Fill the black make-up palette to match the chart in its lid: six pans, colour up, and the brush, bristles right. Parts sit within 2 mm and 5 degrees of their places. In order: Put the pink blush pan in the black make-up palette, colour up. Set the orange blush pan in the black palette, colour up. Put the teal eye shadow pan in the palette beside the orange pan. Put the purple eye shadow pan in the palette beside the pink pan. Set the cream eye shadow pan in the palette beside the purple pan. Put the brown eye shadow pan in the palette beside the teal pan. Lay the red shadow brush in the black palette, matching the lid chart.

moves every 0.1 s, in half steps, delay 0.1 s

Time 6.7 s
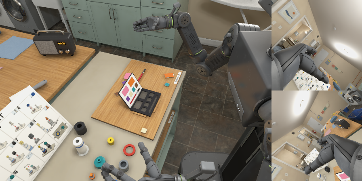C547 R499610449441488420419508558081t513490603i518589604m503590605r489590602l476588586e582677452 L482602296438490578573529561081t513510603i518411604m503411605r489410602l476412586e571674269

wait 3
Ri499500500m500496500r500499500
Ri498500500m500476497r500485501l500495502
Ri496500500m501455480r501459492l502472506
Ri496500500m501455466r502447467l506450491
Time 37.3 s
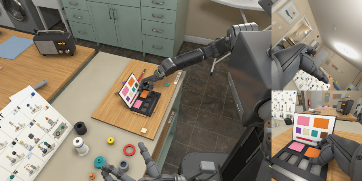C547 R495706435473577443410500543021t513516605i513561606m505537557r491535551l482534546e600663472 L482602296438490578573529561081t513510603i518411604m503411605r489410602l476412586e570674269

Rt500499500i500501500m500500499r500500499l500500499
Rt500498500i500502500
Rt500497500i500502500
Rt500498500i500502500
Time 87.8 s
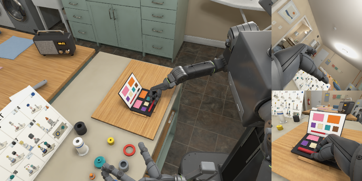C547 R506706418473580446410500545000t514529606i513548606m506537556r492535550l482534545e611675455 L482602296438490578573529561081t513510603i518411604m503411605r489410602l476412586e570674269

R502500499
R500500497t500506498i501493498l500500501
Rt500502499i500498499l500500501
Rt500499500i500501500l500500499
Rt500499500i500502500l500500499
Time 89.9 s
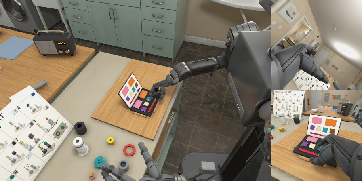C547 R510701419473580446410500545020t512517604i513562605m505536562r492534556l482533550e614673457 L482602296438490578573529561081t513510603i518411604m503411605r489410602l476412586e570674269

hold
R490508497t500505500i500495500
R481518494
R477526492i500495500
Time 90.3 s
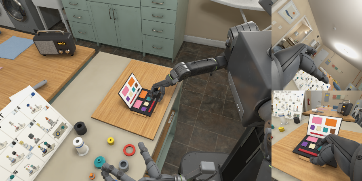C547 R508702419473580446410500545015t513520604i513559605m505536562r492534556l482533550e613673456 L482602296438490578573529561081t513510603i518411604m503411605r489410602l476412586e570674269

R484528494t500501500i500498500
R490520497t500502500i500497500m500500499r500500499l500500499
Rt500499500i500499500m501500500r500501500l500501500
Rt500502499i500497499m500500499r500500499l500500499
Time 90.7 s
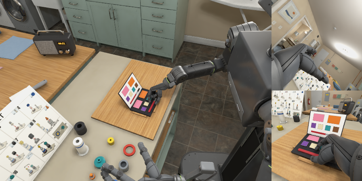C547 R506706418473580446410500544012t513522604i513556605m505536562r492534555l482533549e611675455 L482602296438490578573529561081t513510603i518411604m503411605r489410602l476412586e570674269

R503500500t500503499i500497499m500500498r500500498
Rt500503500r500500498l500500498
Rm500500498
Rt500502501i500498501m500500502r500500502l500500501
Rt500503501
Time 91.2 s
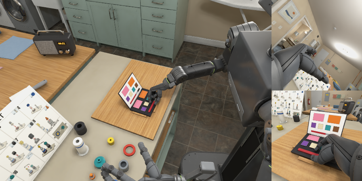C547 R506706418473580446410500545008t513524604i513553604m505536560r492534553l482533548e611675455 L482602296438490578573529561081t513510603i518411604m503411605r489410602l476412586e570674269

Rt500504500i500498501
Rt500505500i501495500
Rt500506500i501494500
Ri501494500
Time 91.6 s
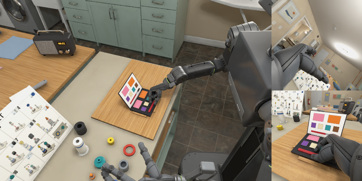C547 R506706418473580446410500545002t513529605i513550606m505536562r492534556l482533550e611675455 L482602296438490578573529561081t513510603i518411604m503411605r489410602l476412586e570674269

Rt499505500i500494500
Rt499502499i500496499
Rt500504498m500500499r500500499
R501500502m500500498r500500498l501500499
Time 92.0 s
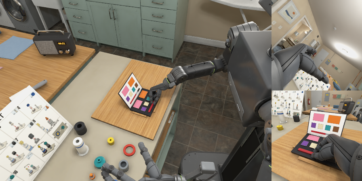C547 R506706418473580446410500545000t513531605i514545606m505536562r492534556l482533550e611675455 L482602296438490578573529561081t513510603i518411604m503411605r489410602l476412586e570674269

Rt500506499i500497499
Rt500504499l500500499
Rt500501500i500499500m500500501r500500501
Rt500498500i500501500l499500501
Rt500497500i500502500l500500501
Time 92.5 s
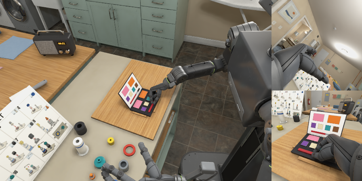C547 R506706418473580446410500545000t514532605i514544605m505536561r492534555l482533549e611675455 L482602296438490578573529561081t513510603i518411604m503411605r489410602l476412586e570674269

Rt500497500i500503500
Rt499497500i499504500
Rt499494500i499508500
Rt499492500i499509500
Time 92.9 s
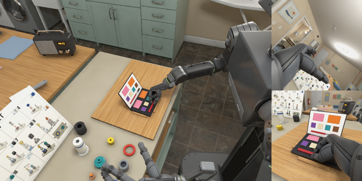C547 R506706418473580446410500545002t513528605i513549605m505536562r492534555l482533549e611675455 L482602296438490578573529561081t513510603i518411604m503411605r489410602l476412586e570674269

Rm500500501
hold
R503498500t500496500i500502500
R504492502t500498500i500502500
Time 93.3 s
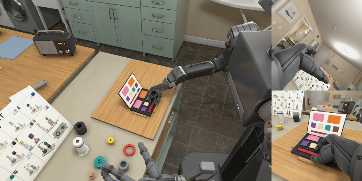C547 R506706418473580446410500545012t513521605i513556605m505537563r492534555l482533549e611675455 L482602296438490578573529561081t513510603i518411604m503411605r489410602l476412586e570674269

R505484504i500503500
R516472506t500497500i500506500
R527466508t500497500
R526472506
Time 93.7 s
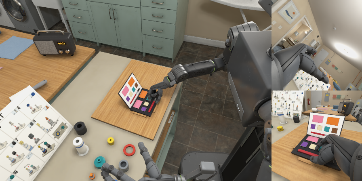C547 R508702419473580446410500545017t513518605i513561605m505537563r492534555l482533549e612674456 L482602296438490578573529561081t513510603i518411604m503411605r489410602l476412586e570674269

hold
hold
hold
hold
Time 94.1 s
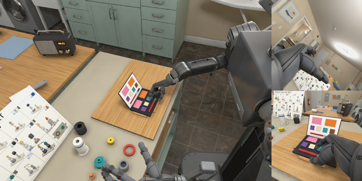C547 R510700419473580446410500545019t513517605i513562605m505537563r492534555l482533549e614673457 L482602296438490578573529561081t513510603i518411604m503411605r489410602l476412586e570674269

R490510497t500506500i500495500
R481520491
R479528491t500505500
R484528492t500503499
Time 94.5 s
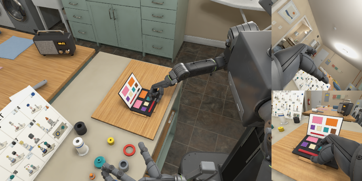C547 R507703418473580446410500545012t513523605i513558605m505537563r492534555l482533549e612674455 L482602296438490578573529561081t513510603i518411604m503411605r489410602l476412586e570674269

R492520496t500503499i500497499m500500498r500500499l501500499
Rt500501500i500499500m500500499r500500501l501500501
Rt500501500i500498500m500500499r500500499l501500500
Rt500499501i500500501m500500501r500500501l500500501
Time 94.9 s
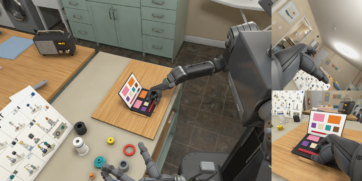C547 R506706418473580446410500544009t513525604i513556605m505536561r492534555l483533550e611675454 L482602296438490578573529561081t513510603i518411604m503411605r489410602l476412586e570674269

Rt500503500i500496500
Rt500504500i500495500
Rt500505500i500494500
Rt500504500i500495500
Rt500504500i501495500
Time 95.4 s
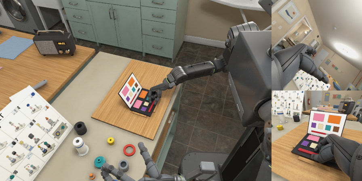C547 R506706418473580446410500545002t513528604i513551606m505536562r492534556l482533550e611675454 L482602296438490578573529561081t513510603i518411604m503411605r489410602l476412586e570674269

Rt500504500i501494500
Rt500504500i501495500
Rt500501500i500496500
Rt500502499i500497499m500500499r500500499l500500499
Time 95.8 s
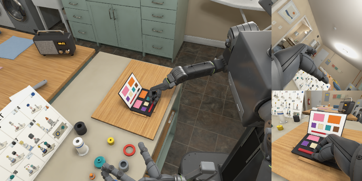C547 R506706418473580446410500545000t513531605i514546606m505536562r492534556l482533550e611675454 L482602296438490578573529561081t513510603i518411604m503411605r489410602l476412586e570674269

Rm500500498r500500498l500500498
R501500502t500506499i501496499
R502500503i501498499m500500498r500500498
Ri500498499
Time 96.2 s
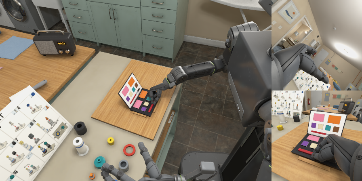C547 R506706418473580446410500545000t513532605i514542605m505537560r492534554l482533548e611675454 L482602296438490578573529561081t513510603i518411604m503411605r489410602l476412586e570674269

Rl500501499
Rt499502499i499501500l500501500
Rt499495500i499508501m500500502r500500501l500500501
Rt499491499i498512500m500500503r500500502
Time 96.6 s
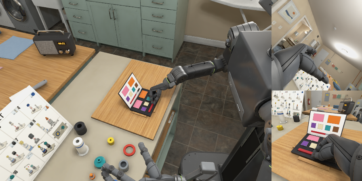C547 R506706418473580446410500545000t513531605i514544605m505537560r492534553l482533548e611675455 L482602296438490578573529561081t513510603i518411604m503411605r489410602l476412586e570674269

Rt500491499i499513500
Rt500493500r500500502l500500501
Rt500497500i500503500
hold
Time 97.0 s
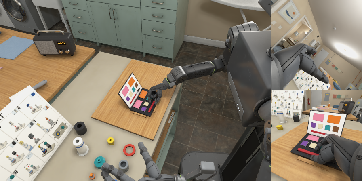C547 R506706418473580446410500545011t513523604i513556605m506537562r492534556l482533549e611675455 L482602296438490578573529561081t513510603i518411604m503411605r489410602l476412586e570674269

Rt500498500i500502500l501500501
R504492502e497494510
R505484504t500497500i500503500
R517472507t500495500i500505500
R527466508t500496500
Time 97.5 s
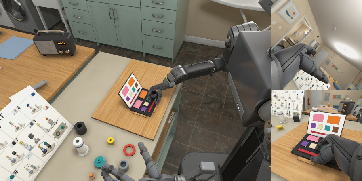C547 R506704419473580446410500545014t513520604i513558605m506537562r492534556l482533550e611674456 L482602296438490578573529561081t513510603i518411604m503411605r489410602l476412586e570674269

R526472506
hold
hold
hold
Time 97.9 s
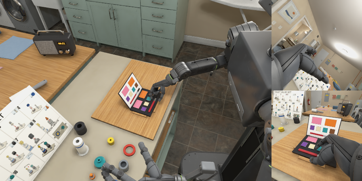C547 R510700420473580446410500545019t513517604i513562605m506537562r492534556l482533550e614672458 L482602296438490578573529561081t513510603i518411604m503411605r489410602l476412586e570674269

R489510495t500503500i500498500
R481520491t500505500i500496500
R479528491t500505500
R484528492t500504500i500496500
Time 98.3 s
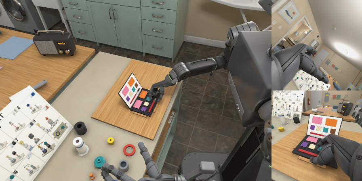C547 R508702419473580446410500544015t513520604i513559605m506537562r492534556l482533550e611674456 L482602296438490578573529561081t513510603i518411604m503411605r489410602l476412586e570674269

R492520496r500500499l500500499
Rt500502500m500500498r500500498
Rt500499500m499500500r500500499l500499500
Rt500502499i500498499m500500499l500500499
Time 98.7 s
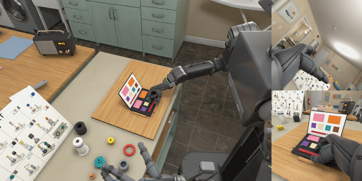C547 R506706418473580446410500544011t513523604i513556605m505537561r492534555l482533549e610675455 L482602296438490578573529561081t513510603i518411604m503411605r489410602l476412586e570674269

Rt500501500i500499500m500500501r500500501l500500501
Rt500504500i500497500
Rl500500501
Rt500504500i500497500
Rt500504500i500496500
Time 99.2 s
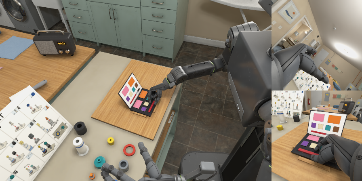C547 R506706418473580446410500545006t513526604i513554605m505537562r492534555l482533550e610675455 L482602296438490578573529561081t513510603i518411604m503411605r489410602l476412586e570674269

hold
Rt500504500i500496500
Rt500504500i500496500
Ri500496500
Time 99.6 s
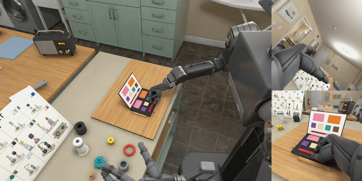C547 R506706418473580446410500545000t513530604i513549605m505537562r492534555l482533550e610675455 L482602296438490578573529561081t513510603i518411604m503411605r489410602l476412586e570674269

Rt500499500i501496500
Ri501496500
Ri501496500
Rt500504499i500498499l500500499
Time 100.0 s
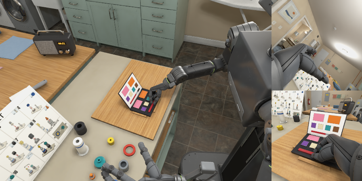C547 R506706418473580446410500545000t513530605i514545606m505537562r492534555l482533550e610675455 L482602296438490578573529561081t513510603i518411604m503411605r489410602l476412586e570674269

R504500502m500500498r500500498
Rt500505499i500499499l500500498
Rm500500498
R501500502t499500500i500502500
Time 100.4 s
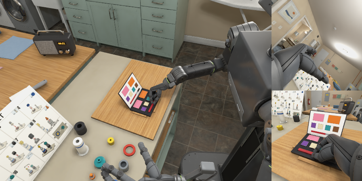C547 R506706418473580446410500545000t513532604i514544605m505537561r492534554l482533549e611675455 L482602296438490578573529561081t513510603i518411604m503411605r489410602l476412586e570674269

Rt499494500i499507500m500500501r500500501l500500501
Rt499491500i498511500m500500502r500500502
Rt499491500
hold
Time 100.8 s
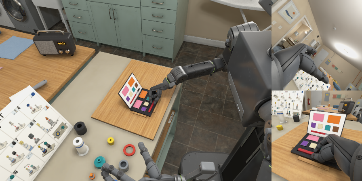C547 R506706418473580446410500545005t513527604i513552605m505537562r492533555l482533549e611675455 L482602296438490578573529561081t513510603i518411604m503411605r489410602l476412586e570674269

Rl501500501
hold
R503498500t500498500i500503500
R503492500
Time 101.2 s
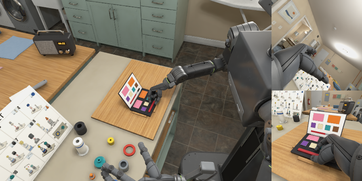C547 R506706418473580446410500545011t512522604i513555605m505537562r492534556l482533550e611675455 L482602296438490578573529561081t513510603i518411604m503411605r489410602l476412586e570674269

R507484503t500497500i500504500
R516472506t500495500i500505500
R527466508
R526472506
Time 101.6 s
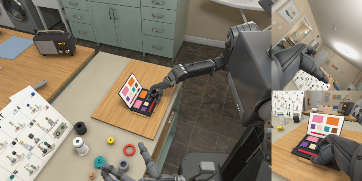C547 R508702419473580446411500545018t512518604i513561605m505537562r492534556l483533550e612673457 L482602296438490578573529561081t513510603i518411604m503411605r489410602l476412586e570674269

hold
hold
hold
hold
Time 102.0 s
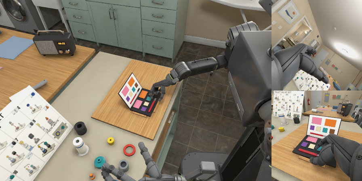C547 R510700419473580446410500545020t512517604i513562605m505537562r492534556l483533550e614672458 L482602296438490578573529561081t513510603i518411604m503411605r489410602l476412586e570674269

R490510497t500505500i500496500
R480520492
R479528491
R484528492t500503500i500497500
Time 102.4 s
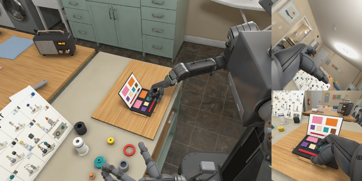C547 R507703419473580446410500544013t512521604i513558605m505537562r492534556l483533550e611674456 L482602296438490578573529561081t513510603i518411604m503411605r489410602l476412586e570674269

R492520496i500498500r500500499l500500499
Rt500500501i500499500r499500500l499500500
Rt500501500i500499500l500500499
Rt500502500i500498500m500500499r500500499
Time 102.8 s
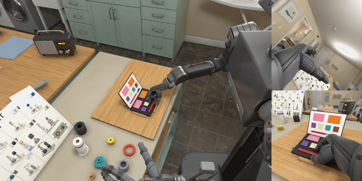C547 R506706418473580446410500545010t513524604i513556605m505537562r491533555l482533549e611675455 L482602296438490578573529561081t513510603i518411604m503411605r489410602l476412586e570674269

Rt500503499m500500498r500501498l501500498
Ri500498500m500500498
Rt500504500i500497500m500500501r500500501l500500501
Ri500497500
Ri500496500
Rt500503500i500496500
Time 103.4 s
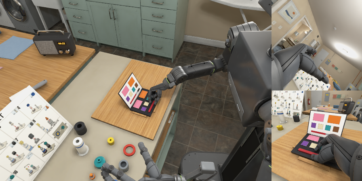C547 R506706418473580446410500545004t513528604i513552605m506537562r492534555l482533550e611675455 L482602296438490578573529561081t513510603i518411604m503411605r489410602l476412586e570674269

Rt500504500i500496500
Rt500504500i501496500
Rt500504500i501496500
Rt500499500i501496500
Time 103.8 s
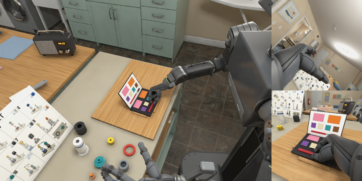C547 R506706418473580446410500545000t513531605i514548605m505537562r492534555l482533550e611675455 L482602296438490578573529561081t513510603i518411604m503411605r489410602l476412586e570674269

Ri500496500
Ri500496500
Rt500504499i500498499
R503500500m500500499r500500499l500500499
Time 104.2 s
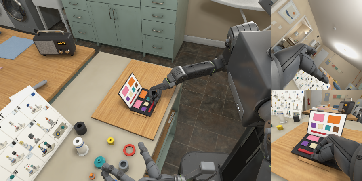C547 R506706418473580446410500545000t513530604i514544605m505537562r492534555l482533550e611675455 L482602296438490578573529561081t513510603i518411604m503411605r489410602l476412586e570674269

Rt500505499i500499499m500500498r500500498l500500498
hold
Rt499500500i500502500
R501500502t499495500i499507500m500500501r500500501l501500501
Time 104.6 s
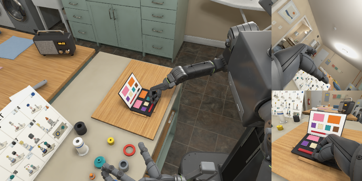C547 R506706418473580446410500545000t513532604i514544605m506537560r492534554l482533548e611675455 L482602296438490578573529561081t513510603i518411604m503411605r489410602l476412586e570674269

Rt500491500i499511500m500500502r500500502
Rt500491500i499510501
Rt500494500l500500501
Rt500498500
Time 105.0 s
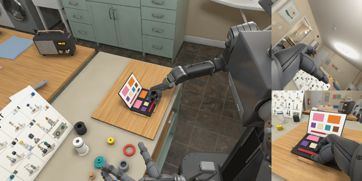C547 R506706418473580446410500545010t513523604i513555605m506537562r492534555l482533549e611675455 L482602296438490578573529561081t513510603i518411604m503411605r489410602l476412586e570674269

hold
R503498500t500498500i500502500
R504492502
R505484504i500503500
R516472506t500495500i500505500
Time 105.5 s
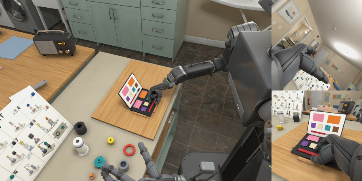C547 R506705419473580446410500545013t513521604i513557606m506537562r492534555l482533550e611675455 L482602296438490578573529561081t513510603i518411604m503411605r489410602l476412586e570674269

R527466508
R526472506
hold
hold
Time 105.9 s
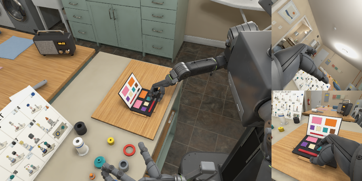C547 R510700419473580446411500545019t513517604i513561606m506537562r492534555l482533550e614672457 L482602296438490578573529561081t513510603i518411604m503411605r489410602l476412586e570674269

hold
R490510497t500503501i500497500
R481520494t500505501i500495500
R480528492t500505500i500495500
